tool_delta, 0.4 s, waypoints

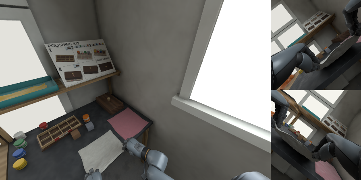R -65 629 338, -55 75 37, -61 -66 43, 0, tips 15 39 124, 24 49 124, 6 50 125, -13 47 121. L -199 631 210, -39 75 54, 43 66 -62, 0, tips 14 -37 124, 24 -48 124, 6 -48 125, -13 -48 121. Base. Head -25 32. Camera 721, 0 53 85, 100 0 0

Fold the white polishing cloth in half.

R503507471506500500500t505530487i499484493m500491495r500500500 L503493470495500500500t506469486i499516492m500509495r500500500 B500500500
